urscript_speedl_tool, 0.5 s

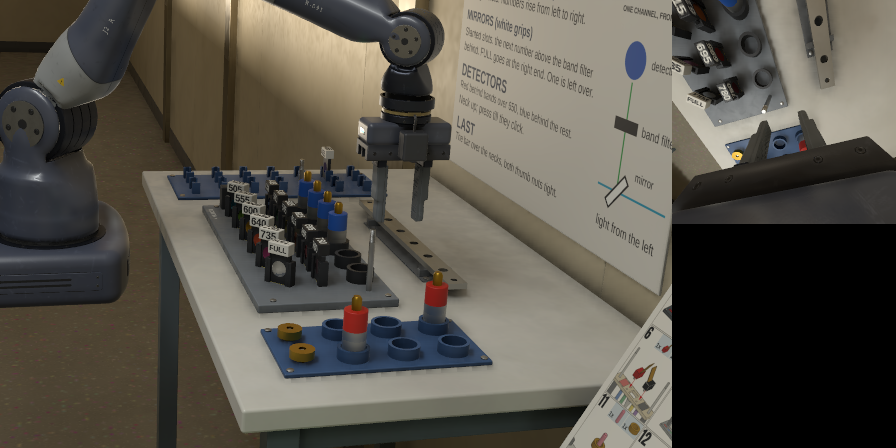R 105 378 1308, 0 100 0, 96 0 28, 42. Base. Camera 505, 2 29 96, 100 -6 0

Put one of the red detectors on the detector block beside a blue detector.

speedl(in_tool([-0.198, 0.031, 0.030, 0.01, 0.00, 0.02]), a=5)
rq_move(158)
set_base([0.000, 0.000, 0.000])
